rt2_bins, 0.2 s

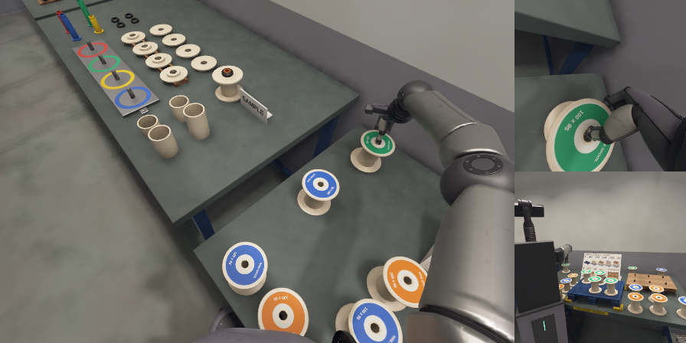R 648 -333 92, -27 6 -96, 92 -26 -27, 19, tips 13 16 105, 18 48 104, 4 46 105, -11 42 102. Base. Camera 124 3 635, 57 4 -82, 7 -100 0

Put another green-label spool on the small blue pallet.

0 126 133 158 128 130 133 243 128 128 128 128 128 128 128 128 128 128 129 128 128 128 128
